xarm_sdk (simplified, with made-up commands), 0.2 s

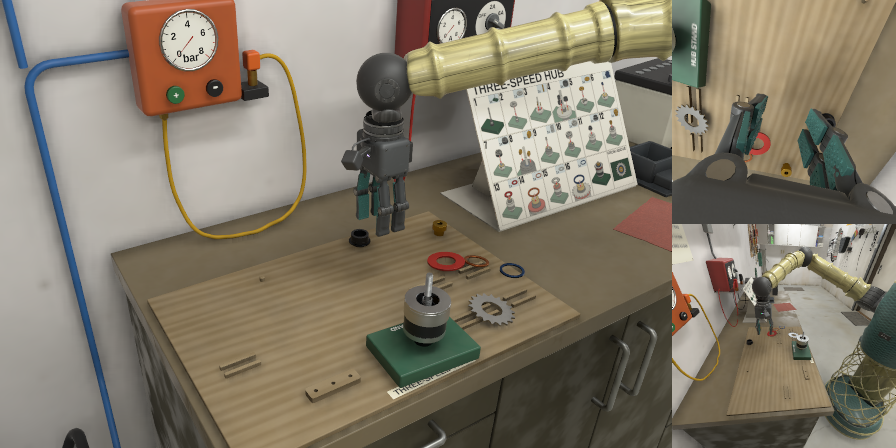R 766 -324 128, -1 0 -100, 92 -40 -1, 53. Camera 251 450 654, 53 -68 -51, -78 -62 1
arm.set_servo_cartesian([766.0, -323.7, 128.1, -179.4, 0.3, 66.7])
arm.set_gripper_position(401)

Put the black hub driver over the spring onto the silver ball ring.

arm.set_servo_cartesian([802.0, -348.9, 105.5, -180.1, 0.2, 66.3])
